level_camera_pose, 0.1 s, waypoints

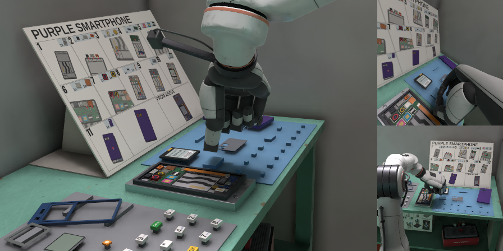R 29 285 768, -17 98 9, 24 -4 97, 0, tips 24 55 155, 27 74 157, 8 62 105, -14 57 93, -30 56 84. Base. Camera 1098, -2 30 95, 100 5 0
R507571442483598509524496597000t500500500i500500500m500500500r500500500l500500500 B500500500

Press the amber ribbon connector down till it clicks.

R505573436484598511544497590000t500503499i499499499m500500499
